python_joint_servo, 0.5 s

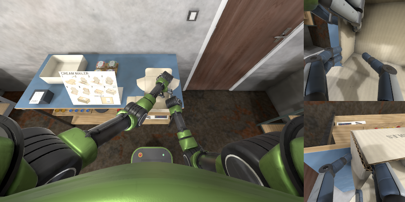R joints -14 -3 94 -33 -79 -70, 513 -159 827, 35 21 -91, -10 98 18, 5, tips 0 -13 145, 12 10 146, -12 9 145. L joints -32 37 48 -14 -93 -59, 581 -124 878, 0 -41 -91, 3 91 -41, 48, tips 0 27 146, 12 -38 146, -12 -37 146. Torso joints 709. Base. Head 0 62. Camera 89 0 1696, 47 0 -88, 0 -100 0
right.servo_j([-0.238, -0.051, 1.637, -0.578, -1.371, -1.214])
right.gripper.move(0.005)
right.move_thumb(0.000, -0.013, 0.145)
right.move_index(0.012, 0.010, 0.146)
right.move_middle(-0.012, 0.009, 0.145)
left.servo_j([-0.565, 0.645, 0.843, -0.243, -1.622, -1.025])
left.gripper.move(0.048)
left.move_thumb(0.000, 0.027, 0.146)
left.move_index(0.012, -0.038, 0.146)
left.move_middle(-0.012, -0.037, 0.146)
torso.move(0.709)
base.move(0.000, 0.000, 0.000)
head.move(0.000, 1.081)

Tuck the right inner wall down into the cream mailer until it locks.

right.servo_j([-0.237, -0.048, 1.639, -0.575, -1.376, -1.218])
right.gripper.move(0.000)
right.move_thumb(0.000, 0.009, 0.134)
right.move_index(0.012, -0.003, 0.140)
right.move_middle(-0.012, -0.008, 0.137)
left.servo_j([-0.583, 0.689, 0.702, -0.289, -1.583, -0.973])
left.gripper.move(0.037)
left.move_thumb(0.000, 0.021, 0.145)
left.move_index(0.012, -0.033, 0.146)
left.move_middle(-0.012, -0.033, 0.147)
torso.move(0.708)
